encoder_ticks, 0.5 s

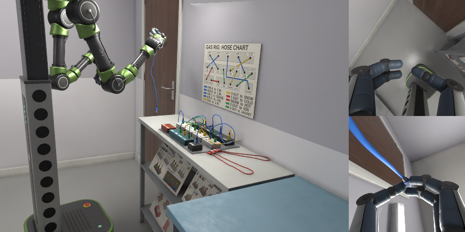R joints -11 18 116 39 -40 -81, 626 36 1440, 26 82 50, -94 9 34, 0, tips 0 -9 129, 12 12 131, -12 3 129. L joints 26 -14 141 27 -110 100, 357 342 1058, 11 33 -94, 48 -84 -24, 16, tips 0 17 130, 12 -16 131, -12 -16 130. Torso joints 743. Base. Camera -299 -1573 1334, 54 80 -24, 83 -55 3
1926,2257,3364,2496,1589,1122,0,0,-9,129,12,12,131,-12,3,129,2344,1886,3648,2358,801,3187,16,0,17,130,12,-16,131,-12,-16,130,743,0,0,2048

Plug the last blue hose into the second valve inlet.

1927,2258,3363,2497,1589,1122,0,0,-7,129,12,4,126,-12,3,128,2343,1886,3648,2358,802,3187,16,0,18,130,12,-16,131,-12,-15,131,743,0,0,2048
